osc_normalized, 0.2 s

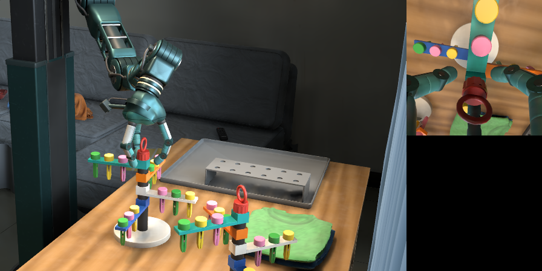R 445 -451 205, 0 0 -100, 30 96 0, 49, tips 0 -33 152, 28 16 152, -28 16 152. Base. Camera 965 -1640 702, -28 90 -32, 95 31 5

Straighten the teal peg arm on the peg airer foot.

[0.000, 0.000, 0.126, 0.000, 0.000, 0.000, 0.33, 0.000, 0.000, 0.000, 0.000, 0.000, 0.000, 0.000, 0.000, 0.000, 0.000, 0.000, 0.000]
